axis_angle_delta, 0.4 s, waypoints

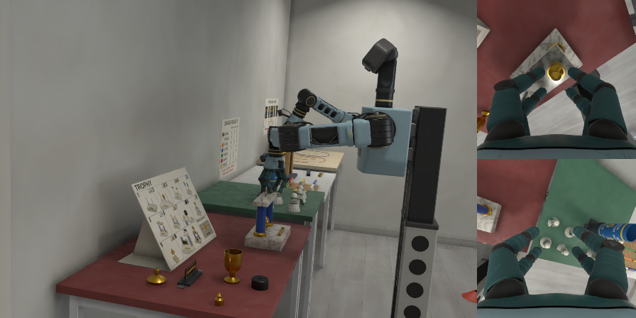R 455 -346 364, 41 -11 -91, 33 -91 25, 48, tips 19 -32 131, 19 32 131, -19 33 131, -19 -33 131. L 446 -75 196, 0 0 -100, -67 -74 0, 33, tips 19 24 131, 19 -25 131, -19 -24 131, -19 24 131. Base. Camera 120 1843 587, 24 -96 -14, -97 -25 6

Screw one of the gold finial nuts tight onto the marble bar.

right position: 0.0 0.0 0.0; gripper: 4.9; thumb: 0.0 0.0 0.0; index: 0.0 0.0 0.0; middle: 0.0 0.0 0.0; ring: 0.0 0.0 0.0
left position: -0.3 -1.8 0.0; rotation: 0.00 0.00 1.00 59.4; gripper: 3.2; thumb: 0.0 -0.1 -0.1; index: 0.0 0.0 0.0; middle: 0.0 0.0 0.0; ring: 0.0 0.0 0.0
base: 0.0 0.0 0.0
